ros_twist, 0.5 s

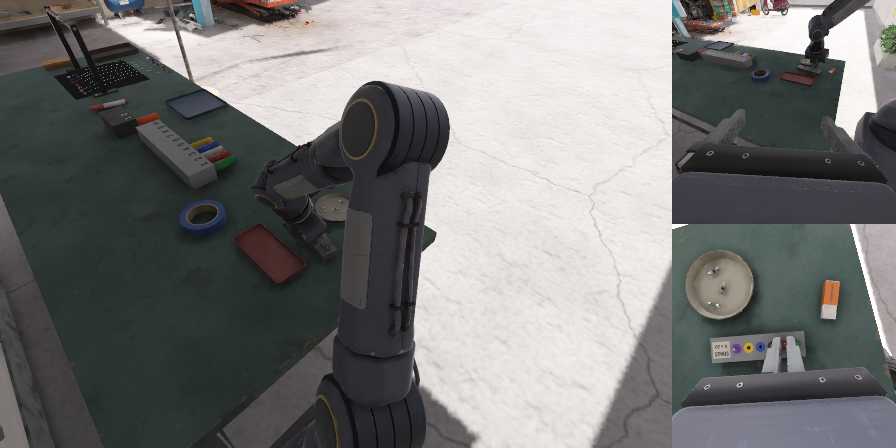R 354 -498 40, -15 -39 -91, -93 36 0, 8. L 420 69 236, 20 -89 -40, -98 -18 -10, 110. Camera 18 -68 630, 40 -58 -70, -82 -57 0

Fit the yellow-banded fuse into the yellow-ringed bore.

right_twist: {linear: {x: 0.000, y: 0.001, z: -0.006}, angular: {x: 0.01, y: -0.01, z: 0.00}}
right_gripper: {position: 0.000}
left_twist: {linear: {x: 0.000, y: 0.000, z: 0.000}, angular: {x: 0.00, y: 0.00, z: 0.00}}
left_gripper: {position: 0.110}
